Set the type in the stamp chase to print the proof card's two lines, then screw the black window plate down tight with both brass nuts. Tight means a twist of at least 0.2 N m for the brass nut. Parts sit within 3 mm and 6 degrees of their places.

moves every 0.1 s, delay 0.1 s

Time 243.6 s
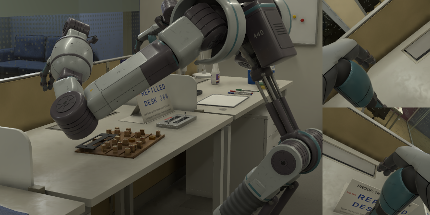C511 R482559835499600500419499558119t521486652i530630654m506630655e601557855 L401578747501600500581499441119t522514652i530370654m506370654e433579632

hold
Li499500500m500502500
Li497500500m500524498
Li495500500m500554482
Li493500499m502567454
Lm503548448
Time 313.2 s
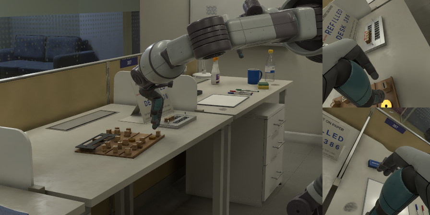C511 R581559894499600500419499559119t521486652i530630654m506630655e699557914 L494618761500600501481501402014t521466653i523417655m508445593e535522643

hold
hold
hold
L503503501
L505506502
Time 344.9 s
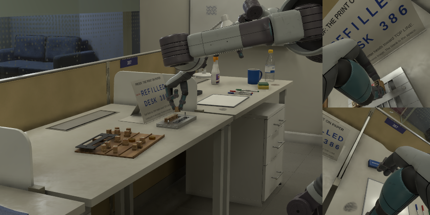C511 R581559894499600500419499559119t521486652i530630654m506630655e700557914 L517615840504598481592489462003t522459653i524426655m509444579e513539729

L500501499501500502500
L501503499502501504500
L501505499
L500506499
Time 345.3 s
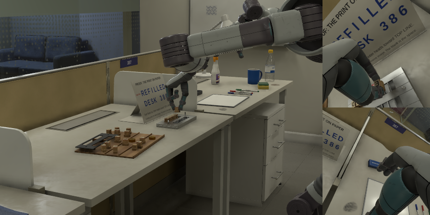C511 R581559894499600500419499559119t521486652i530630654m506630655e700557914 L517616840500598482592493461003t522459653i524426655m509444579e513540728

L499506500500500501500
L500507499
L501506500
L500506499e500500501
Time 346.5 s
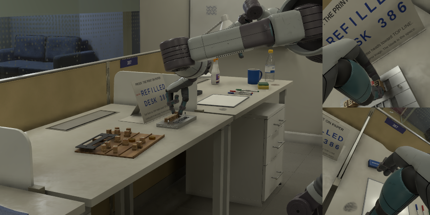C511 R581559894499600500419499559119t521486652i530630654m506630655e699557914 L517622839498600493592499461003t522459653i524426655m509444579e513544723

L500503497507500499500
L500503498504500499500
L500502499502500499500
hold
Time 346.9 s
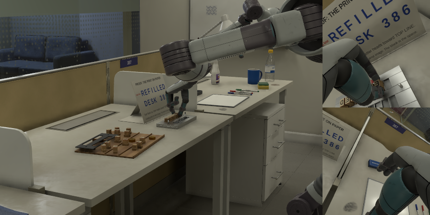C511 R581559894499600500419499559119t521486652i530630654m506630655e699557914 L517623839499600499592500461003t522459653i524426655m509444579e513546718

hold
hold
Lt501493498i501507498
Lt499500500i500501500
Lt500501500i500499500
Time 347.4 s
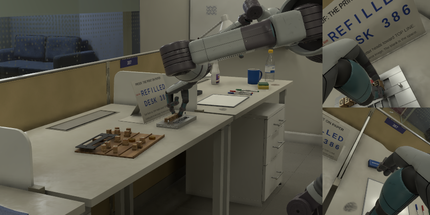C511 R581559894499600500419499559119t521486652i530630654m506630655e699557914 L517623839500600500592500461004t522459653i524426655m509444579e513546718

hold
Lt501500500i500499500
Lt501501500i500499500
Lt500505500i499495500m500500501
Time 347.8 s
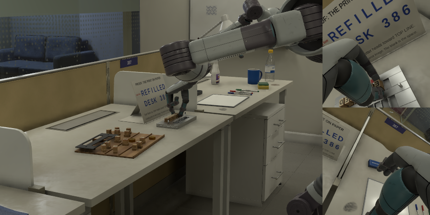C511 R581559894499600500419499559119t521486652i530630654m506630655e699557914 L517623839500600500592500461007t522461653i524424655m509444579e513546718

Lt500507500i499492499m500499504
Lt499505500i499494500m500502508
Lm500502510
hold
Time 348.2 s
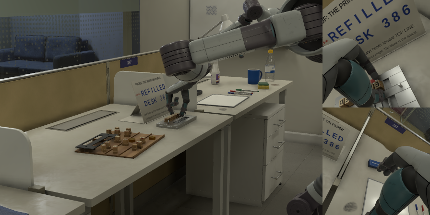C511 R581559894499600500419499559119t521486652i530630654m506630655e699557914 L517623839500600500592500461016t522467653i523417655m509445585e513546718

Li500501500m500499504
Lm500500503
Lm500500503
hold
hold
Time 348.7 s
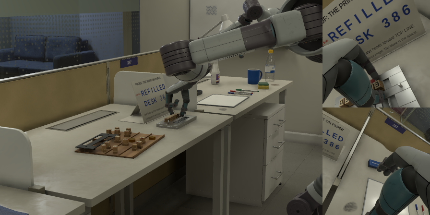C511 R581559894499600500419499559119t521486652i530630654m506630655e699557914 L517623839500600500592500461015t521467653i523417655m509446592e513546718

L500494500t500499500
L500487499e498491500
L498479496500499500500e496486496
L496476490500498500500
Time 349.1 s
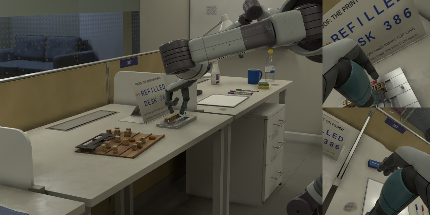C511 R581559894499600500419499559119t521486652i530630654m506630655e699557914 L517618838500600500592500461015t521466653i523417655m509446592e513543717

L488478477500494500500
L479485463500488500500e499490469
L472493450500477499500e501494467
L468497443500469499500e503498469
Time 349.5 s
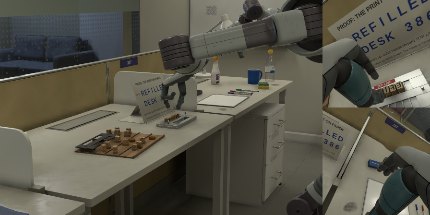C511 R581559894499600500419499559119t521486652i530630654m506630655e699557914 L509611825500600500597500478014t521466653i523417655m509446592e512539706

L467500440500464500500e504502471
L466501439499463500500e504502473
L466501439499462500500e504501475
L466501439499462500500e505501476
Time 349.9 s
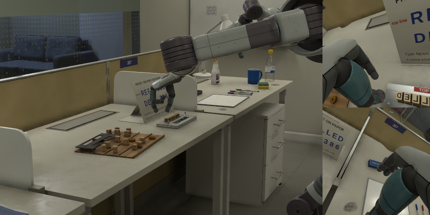C511 R581559894499600500419499559119t521486652i530630654m506630655e699557914 L496611800500600501596500528014t521466653i523417655m509446593e514540694

L466501438499462500500e506501476
L466501438499463500500e506501477
L466501439499463500500e506500478
L467501439499463500500e506500480
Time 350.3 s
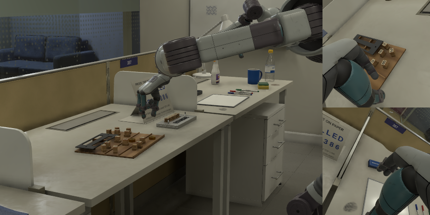C511 R581559894499600500419499559119t521486652i530630654m506630655e699557914 L483612776500600501569499572014t521466653i523417655m509446593e517540683

L466500439499462500500e506499481
L466501439499462499500e506499482
L466501438499462499500e506499483
L466501438499463500500e504496486
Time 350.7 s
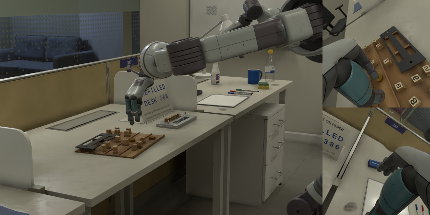C511 R581559894499600500419499559119t521486652i530630654m506630655e700557914 L469612751500600501523499597014t521466653i523417655m509446593e520539675

L466501439499463500500e503492488
L466501440499464500500e502490491
L468501442500467500500e502493492
L471505446500472500500e502498494
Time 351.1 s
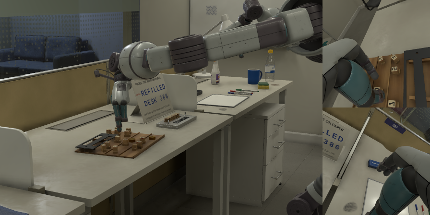C511 R581559894499600500419499559119t521486652i530630654m506630655e699557914 L455612726500600500473500596014t521466653i523417655m509446593e521536670

L476508455499481500500
L482511466499489500500
L490513481
L495511492
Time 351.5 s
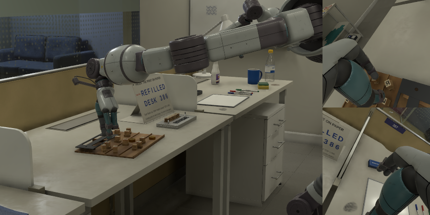C511 R580559894499600500419499559119t521486652i530630654m506630655e699557914 L448616712501600500455500589014t521466653i523417655m509446593e521537669

L498506499
L500502500
hold
hold
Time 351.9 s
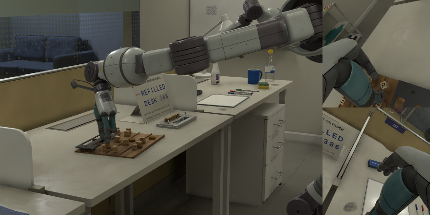C511 R581559894499600500419499559119t521486652i530630654m506630655e699557914 L447618711500600500455500589014t521466653i523417655m509446593e521538670

hold
L498503498
L496506497
L496511498
L498513500
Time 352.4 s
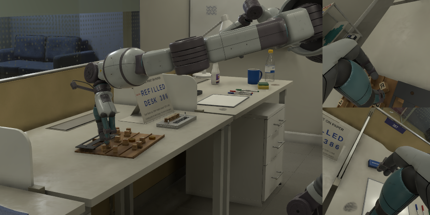C511 R581559894499600500419499559119t521486652i530630654m506630655e699557914 L446619711500600500455500589014t521466653i523417655m509446593e521539671

L500512500
L500508500
L500504500
hold
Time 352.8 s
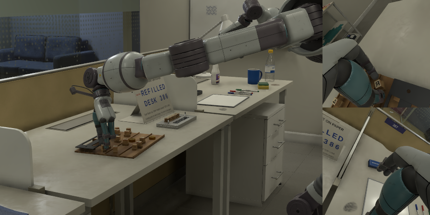C511 R581559894499600500419499559119t521486652i530630654m506630655e699557914 L446624710500600500455500589014t521466653i523417655m509446593e521540671

hold
Lt500499500i500503500
Lt500495500i501506500
Li501507500
Lt500496500i501507500
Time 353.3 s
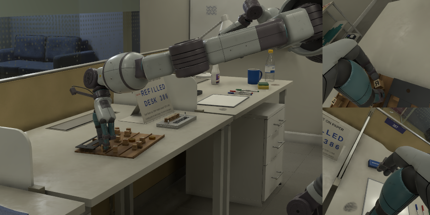C511 R581559894499600500419499559119t521486652i530630654m506630655e699557914 L446624711500600500455500589008t522463653i523422655m509446593e521540671

Lt500496500i501506500
Lt500496500i501506500
Lt500498499i500504499
Lt500493498i501509497m500500498
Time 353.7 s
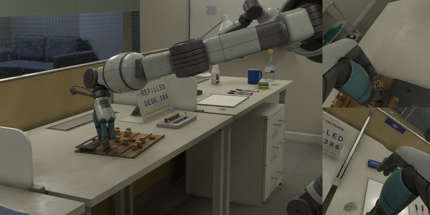C511 R581559894499600500419499559119t521486652i530630654m506630655e699557914 L446624710500600500455500589005t522461654i524426656m509446593e521540671

Lt501487496i502513495m500501496
Lt501486496i502513495
Lt502484496i502514496m500500496
Lt502485496m500500496
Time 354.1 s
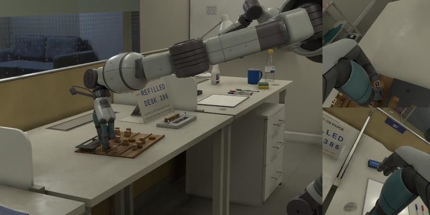C511 R581559894499600500419499559119t521486652i530630654m506630655e699557914 L446624711500600500455500589003t521460653i524428655m509446588e521540671

Lm500500496
Li503515495m500500496
L500500500
Lm500500496
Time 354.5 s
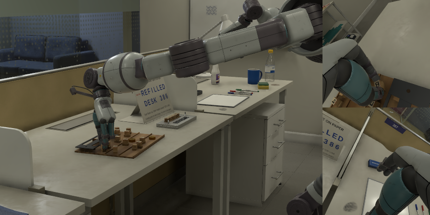C511 R581559894499600500419499559119t521486652i530630654m506630655e699557914 L446624711500600500455500589003t521460653i525427655m509446583e521540671

L500498500
L500494500
L500488500t502486496m500499498
L502480503
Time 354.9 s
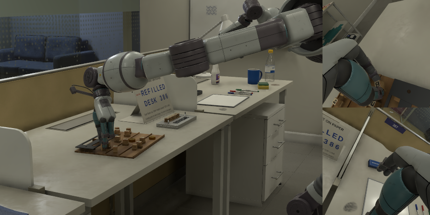C511 R581559894499600500419499559119t521486652i530630654m506630655e699557914 L446621710500600500455500589003t521460653i525428655m509446580e521539671

L504474508500501500500e499487496
L511476521500505500500
L519482535499511500500
L527490549498520499500e495494509
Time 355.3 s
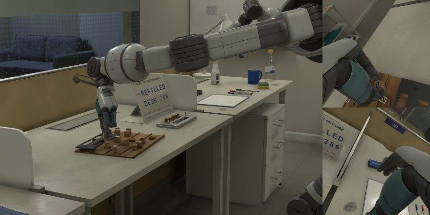C511 R581559894499600500419499559119t521486652i530630654m506630655e699557915 L450612718499600500462500593003t521460653i525428655m509445579e521536670

L530494557497528499500e494493512
L532496561497532498500e493495516
L533498561497534497500e493500519
L532499560498534497500e493500520
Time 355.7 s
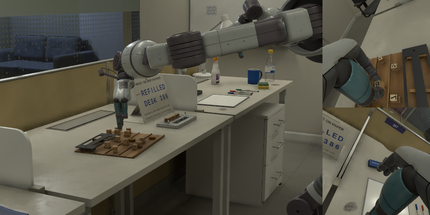C511 R581559894499600500419499559119t521486652i530630654m506630655e699557914 L463610742500600495504505600003t521460653i525428655m509445579e518534676

L532499560498534497500t503486496i501514495m500499499e492498523
L533499560498534497500e490489527
L533498561498534497500e490487529
L533498561498534497500e491491530
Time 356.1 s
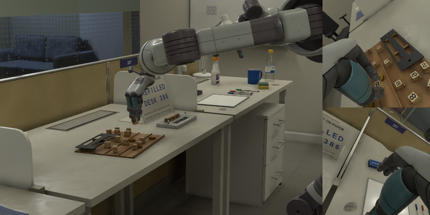C511 R581559894499600500419499559119t521486652i530630654m506630655e699557914 L476610766501600491550507586004t522460653i524427655m509444578e514531687

L533499560498534496500e493498529
L532498560499534495500e494498531
L532498560499534495500e494495532
L533498560499534495500e495495533
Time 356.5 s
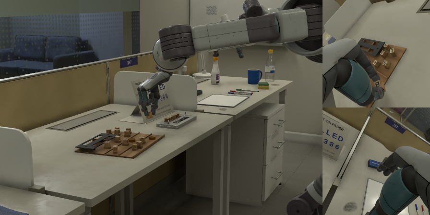C511 R580559894499600500419499559119t521486652i530630654m506630655e699557914 L489609790502599487585505553004t522460653i524427655m509444578e511529700

L533499560499534495500e496496533
L532498561499534494500e497494532
L532499560499534494500e498495533
L532497561500534494500e500496534
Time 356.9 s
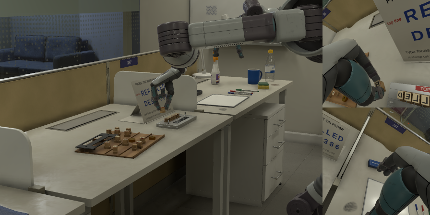C511 R581559894499600500419499559119t521486652i530630654m506630655e699557915 L503608814503598483600498507004t522460653i524427655m509444578e510527715

L532499560500533493500e501504531
L530501556500528494500
L527507550500521495500
L521512539501513497500
